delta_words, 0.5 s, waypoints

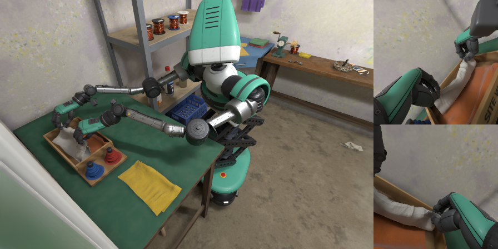R -613 624 660, -35 87 -35, -62 -49 -61, 0, tips 16 43 122, 22 58 125, 4 56 124, -12 52 122, -28 55 110. L -462 606 561, -47 86 -18, 81 50 30, 0, tips 16 -45 122, 21 -57 125, 4 -55 124, -13 -52 122, -28 -54 109. Base. Camera 1488, -1 68 73, 100 1 0

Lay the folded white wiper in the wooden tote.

R right 7 down 9 away 9 tipaway 3 tipright 2t500509496i499491497m500497499r500500500l500500500 L right 8 down 11 away 10 tipaway 1 tipright 4t501492497i499508497m500502500r500499500l500500500
